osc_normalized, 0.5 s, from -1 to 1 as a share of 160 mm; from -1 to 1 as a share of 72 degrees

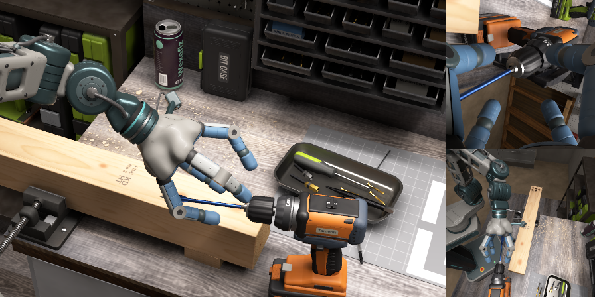R 198 -367 249, -45 -65 -62, -81 1 58, 79, tips 0 -49 157, 49 0 157, 0 49 157, -49 0 157. Camera -509 -4 1062, 66 -33 -68, -41 -91 3

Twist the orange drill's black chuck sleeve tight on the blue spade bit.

[-0.042, -0.068, -0.061, 0.000, 0.000, 0.000, 0.14, 0.000, 0.031, 0.003, -0.033, 0.000, 0.000, 0.000, -0.033, 0.002, 0.032, 0.000, 0.000]
